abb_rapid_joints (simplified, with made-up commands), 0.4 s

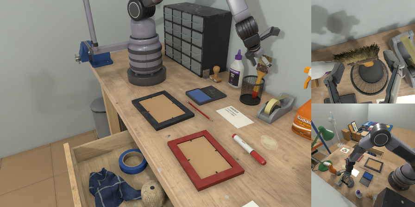R joints -24 53 95 65 34 -121, 435 309 1025, 0 56 -83, 100 0 0, 69. Camera 1005 -395 1392, -78 34 -53, 43 90 -5
MoveAbsJ [-24.4,52.9,95.4,64.6,34.2,-121.1], v10, fine, tool0;
g_MoveTo 68.8;

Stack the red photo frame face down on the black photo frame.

MoveAbsJ [-24.0,51.9,96.0,63.9,34.6,-120.7], v10, fine, tool0;
g_MoveTo 71.7;
